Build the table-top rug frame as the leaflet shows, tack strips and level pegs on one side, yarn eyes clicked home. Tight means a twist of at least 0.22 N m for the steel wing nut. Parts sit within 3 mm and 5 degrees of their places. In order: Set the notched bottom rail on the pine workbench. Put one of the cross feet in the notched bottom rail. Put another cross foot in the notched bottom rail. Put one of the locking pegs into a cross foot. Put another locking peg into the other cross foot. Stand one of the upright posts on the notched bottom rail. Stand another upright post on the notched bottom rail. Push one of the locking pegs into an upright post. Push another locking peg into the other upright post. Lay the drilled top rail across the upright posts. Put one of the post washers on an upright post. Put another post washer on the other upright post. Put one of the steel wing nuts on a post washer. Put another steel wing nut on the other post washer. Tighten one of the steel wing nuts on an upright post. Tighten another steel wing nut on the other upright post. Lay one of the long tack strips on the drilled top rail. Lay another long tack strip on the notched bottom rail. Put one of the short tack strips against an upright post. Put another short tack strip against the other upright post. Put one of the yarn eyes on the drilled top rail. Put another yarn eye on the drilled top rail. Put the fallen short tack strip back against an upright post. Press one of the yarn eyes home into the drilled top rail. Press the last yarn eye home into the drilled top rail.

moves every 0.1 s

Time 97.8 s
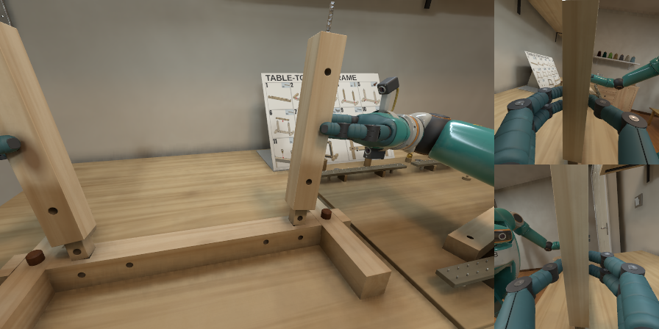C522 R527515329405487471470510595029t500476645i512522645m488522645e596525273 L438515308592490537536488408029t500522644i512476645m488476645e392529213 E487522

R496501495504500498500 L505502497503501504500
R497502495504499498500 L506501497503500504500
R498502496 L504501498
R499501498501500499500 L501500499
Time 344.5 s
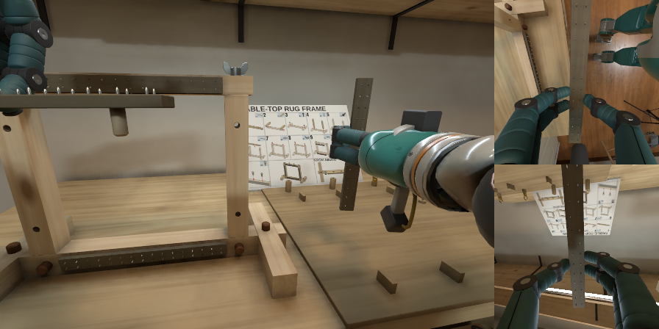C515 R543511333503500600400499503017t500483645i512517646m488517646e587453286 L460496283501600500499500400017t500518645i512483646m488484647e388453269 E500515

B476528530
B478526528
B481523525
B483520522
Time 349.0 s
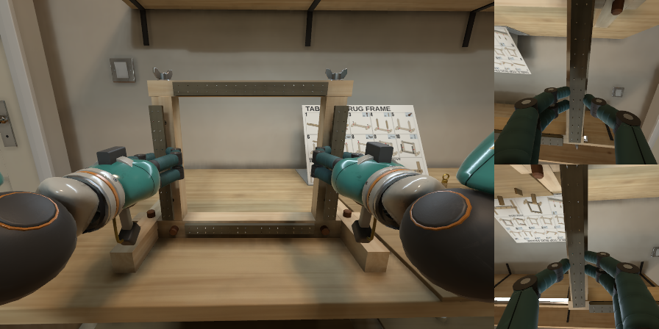C515 R539521342503500600400500503017t500483645i512517646m488517646e590468286 L464521341506499600400500506017t500518645i512484646m488484647e402475281 E500515

R499500503 L501500503
R500500503
L500500502
hold
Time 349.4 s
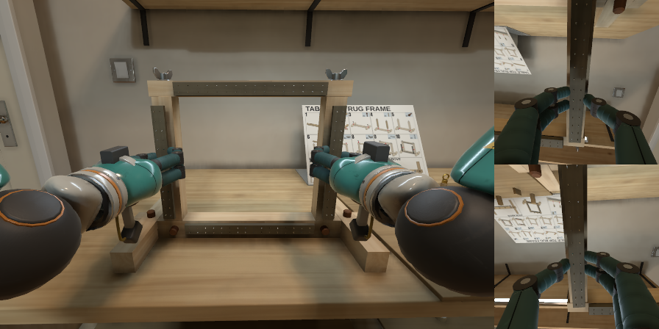C515 R539521343503500600400500503017t500483645i512517646m488517646e590468286 L465521342506499600400500506017t500518645i512484646m488484647e402475281 E500515

R500499501 L501499501
L500499500
hold
R499500500 L499500500
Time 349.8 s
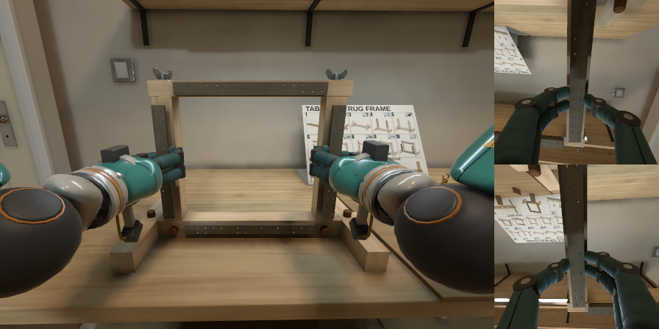C515 R539520343503500600400500503017t500483645i512517646m488517646e590468286 L465521342506499600400500506017t500518645i512484646m488484647e402475281 E500515

R500501500 L500501501
R500501501
R501501502 L501500502
R500500503501499500500 L500500503
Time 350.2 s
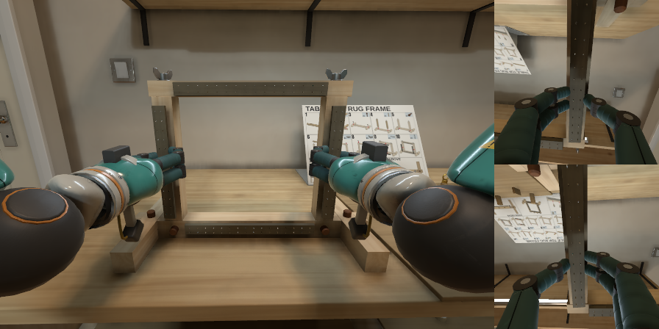C515 R539521344503499600400500503017t500483645i512517646m488517646e590468286 L465521343506499600400500506017t500518645i512484646m488484647e402475282 E500515

R500500503504500500500 L500501504504500500500t500488495m500509497
R500501503506500500500 L500502503506500500500
L500501501504500500500
R500500500502500500500 L500500500502500500500
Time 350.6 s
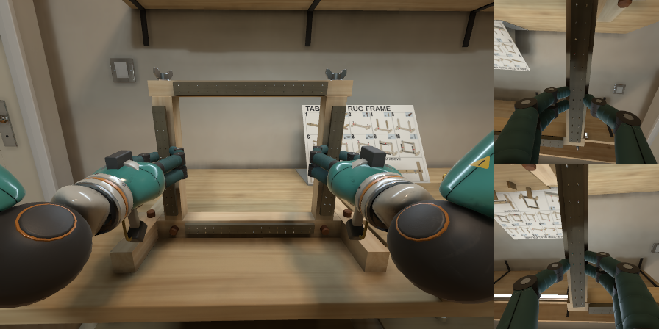C515 R539521345502494600400500502017t500483645i512517646m488517646e589470286 L465521344506493600400499506017t500518645i512484646m488484647e403477282 E500515

L500500500e502498502
hold
hold
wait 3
L500500501
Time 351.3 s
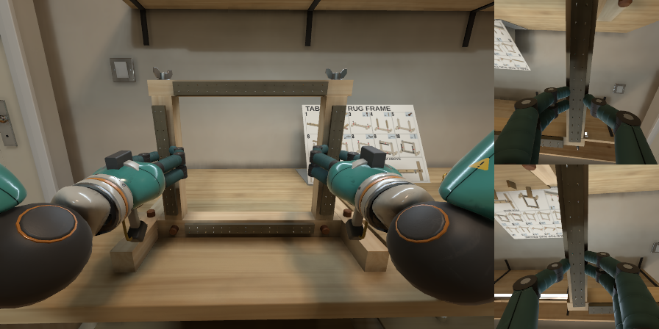C515 R539521345502493600400500502017t500483645i512517646m488517646e589470287 L465521344506493600400499506017t500518645i512483646m488484647e404477282 E500515

hold
hold
hold
Rt500505498i500495499m500494498 Lt500494498i500505499m500504499
Rt500499500i500499500m500499500 Lt500501500i500501500m500501500
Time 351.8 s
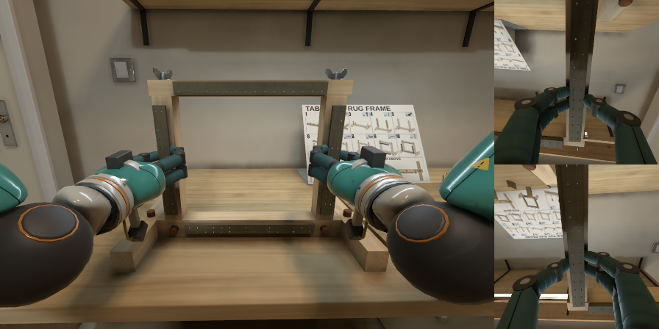C515 R539521345502493600400500502018t500482645i512517646m488517646e589470287 L465521344506493600400499506018t500518645i512483646m488483647e404477282 E500515

Rt500499500i500502500m500502500 Lt500501500i500499500m500499500
Rt500498500i500503500m500503500 Lt500502500i500497500m500497500
Rt500497500i500504500m500504500 Lt500503500i500496500m500496500
Rt500497500i500504500m500504500 Lt500505500i500495500m500494500
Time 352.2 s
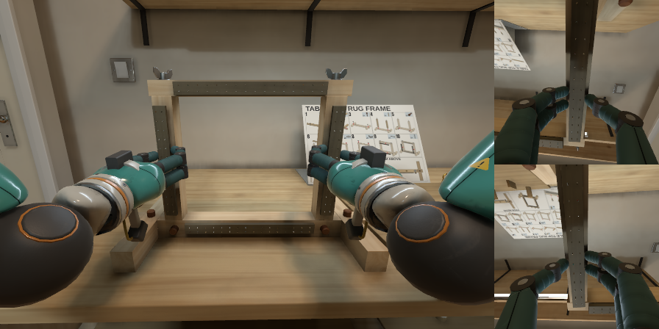C515 R539521345502493600400500502024t500479645i512521646m488521647e589470287 L465521344506493600400499506025t500521645i512480646m488480647e404477282 E500515

Rt500497500 Lt500504500
Rt500497500m500502500 Lt500502500m500497499
hold
Ri500501501m500501500
L500500499
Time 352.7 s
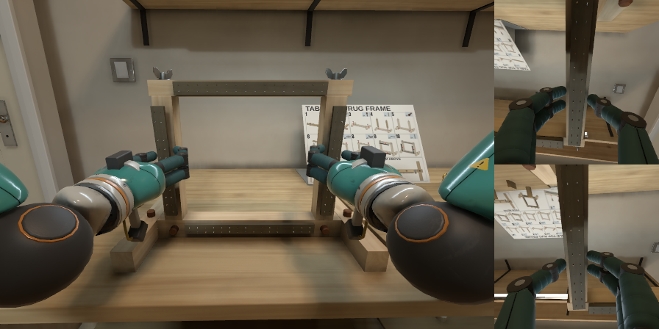C515 R539521345503493600400500502031t500476645i512523646m488523647e589470287 L465521344506493600400499506031t500524645i512477646m488476646e404477282 E500515

R500500498 L500500497
R499500495e504505498 L500500495
R499500492e507507497 L499500493
R500500491e506506497 L499500492
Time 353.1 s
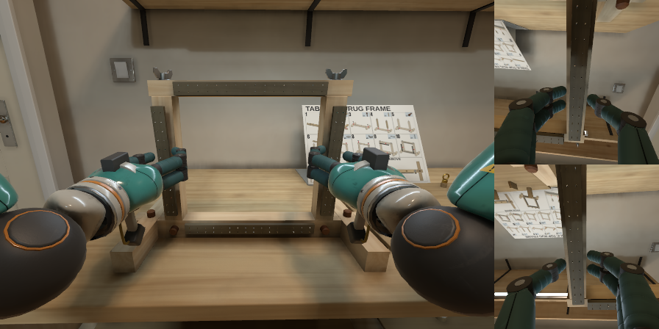C515 R539521342503493600400500502031t500476645i512524647m488523647e591472286 L465521342506493600400499506031t500524645i512477646m488476646e403477282 E500515

R500500491e503503499 L500500492
R500500494 L500500494
hold
hold
R500500500 L500500500
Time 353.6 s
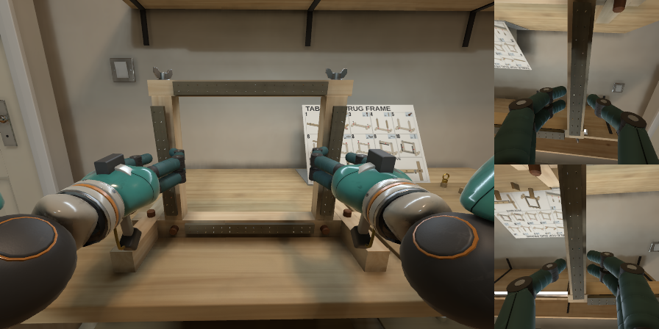C515 R539521340502493600400500502031t500476645i512524647m488523647e592473286 L465521340506493600400499506031t500524645i512477646m488476646e403478282 E500515

hold
Rt500505500i500494500m500495500 Lt500495500i500504500m500504500
hold
Rt500505500i500494500m500495500 Lt500495500i500504500m500504500
Rt500505500i500494500m500495500 Lt500495500i500504500m500504500
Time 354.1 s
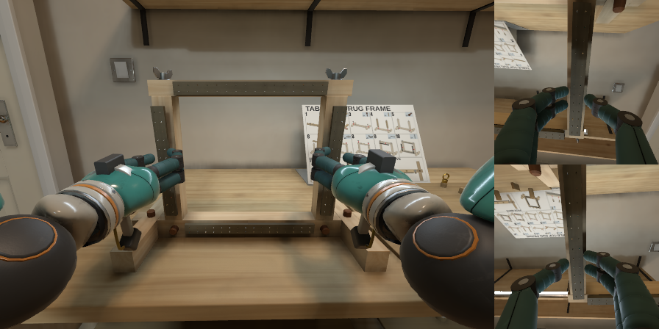C515 R539521340502493600400500502020t500481645i512518647m488519647e591473286 L465521340506493600400499506022t500519645i512481646m488480646e403478282 E500515

Rt500505500i500494500m500495500 Lt500495500i500504500m500504500
Rt500505500i500494500m500495500 Lt500495500i500504500m500504500
Rt500505500i500495500m500495500 Lt500495500i500504500m500504500
Rt500502500i500499500m500497500 Lt500495500i500504500m500504500
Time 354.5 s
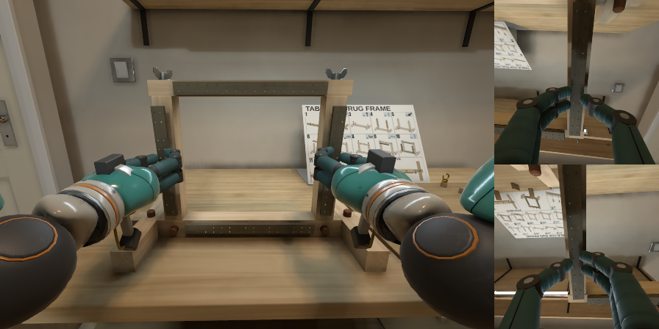C515 R539521340502493600400500502008t500487645i512511647m488513647e591473286 L465521340506493600400499506011t500513645i512486646m488485646e403478282 E500515

Rt500504499i500496499m500497499 Lt500497500i500504500m500504500
Rt500502500i500498500m500497500 Li500504500m500504500
Rt500504499i500496499m500496499 Lt500499500i500501500m500501500
Rt500508497i500493497m500493498 Lt500494498i500503499m500503499
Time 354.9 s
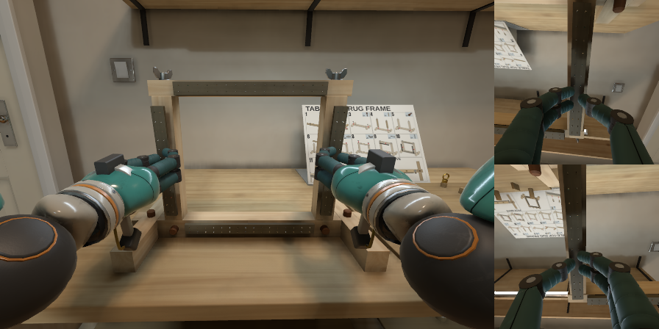C515 R539521340502493600400500502001t500490645i512508646m488509646e591473286 L465521340506493600400499506005t500510645i512489646m488488646e403478282 E500515

Rt500500501i500501500m500499500 Lt500498500i500501500m500501500
Rm500502501 Lt500495498i500505499m500504499
Rt500496502m500503501 Lt500503501i500500501m500501501
hold
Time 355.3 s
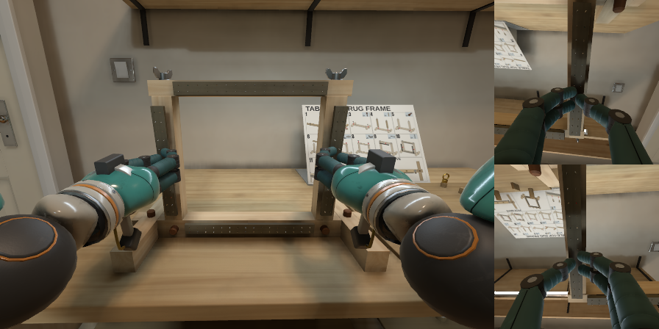C515 R539521340502493600400500502002t500490646i512509646m488509646e591473286 L465521340506493600400499506000t500508645i512491646m488490646e403478282 E500515

Rt500499500
hold
hold
R500500502 L500500501
L500500502
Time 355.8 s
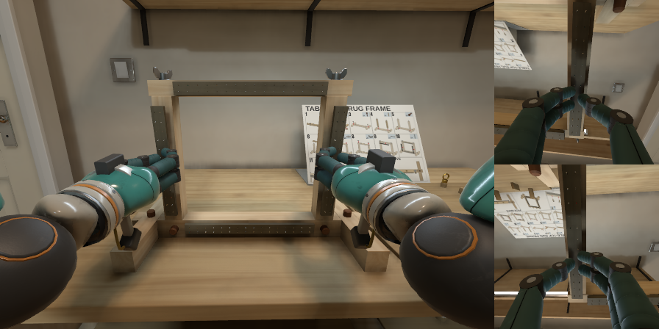C515 R539521340502493600400500502003t500489646i512510647m488510646e591473286 L465521340506493600400499506003t500510645i512490647m488490647e403478282 E500515

R500500502
L500500501
R500500501
L500500501
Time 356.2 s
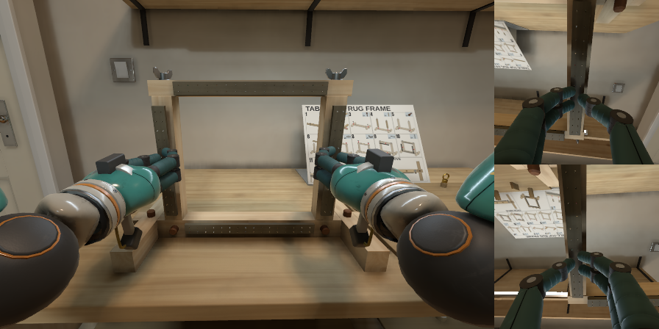C515 R539521341503493600400500502003t500489646i512510647m488510646e591473286 L465521341506493600400499506003t500510645i512490647m488490647e403478282 E500515

hold
R500500501
R501500501 L500500501
hold
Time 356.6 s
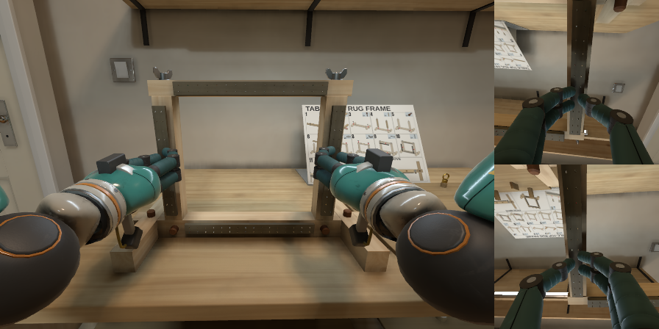C515 R539521341503493600400500502003t500489646i512510647m488510646e592473286 L465521341506493600400499506003t500510645i512490647m488490647e403478282 E500515

R500500500
hold
R499500501 L500500501
hold
hold
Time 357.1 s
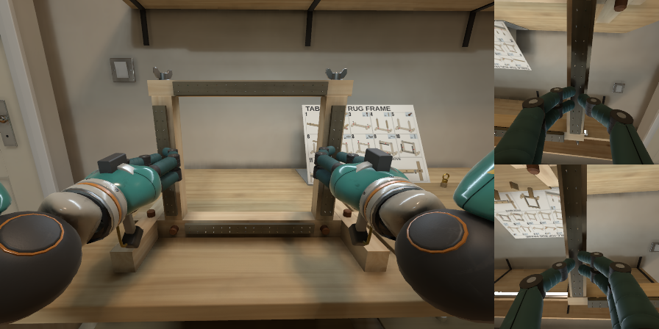C515 R539521342503493600400500502003t500489646i512510647m488510646e592473286 L465521341506493600400499506003t500510645i512490647m488490647e403478282 E500515

hold
hold
R500500501 L500500501
R500500502 L500500502
R500500503 L500500503
